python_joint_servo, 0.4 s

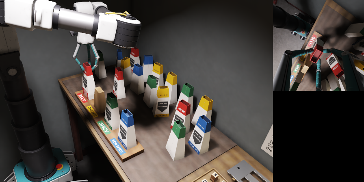R joints 76 31 -92 116 -105 87 -94, 352 -21 1005, 0 0 -100, 100 -1 0, 37, tips 0 -27 199, 20 13 198, -20 13 198. Torso joints 519. Base. Camera -37 -1039 1616, 46 67 -58, 84 -55 3
arm.servo_j([1.322, 0.547, -1.601, 2.025, -1.834, 1.522, -1.648])
arm.gripper.move(0.037)
arm.move_thumb(0.000, -0.027, 0.199)
arm.move_index(0.020, 0.013, 0.198)
arm.move_middle(-0.020, 0.013, 0.198)
torso.move(0.519)
base.move(0.000, 0.000, 0.000)

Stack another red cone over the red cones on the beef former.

arm.servo_j([1.334, 0.548, -1.591, 2.032, -1.817, 1.534, -1.645])
arm.gripper.move(0.069)
arm.move_thumb(0.000, -0.041, 0.200)
arm.move_index(0.036, 0.020, 0.199)
arm.move_middle(-0.036, 0.020, 0.199)
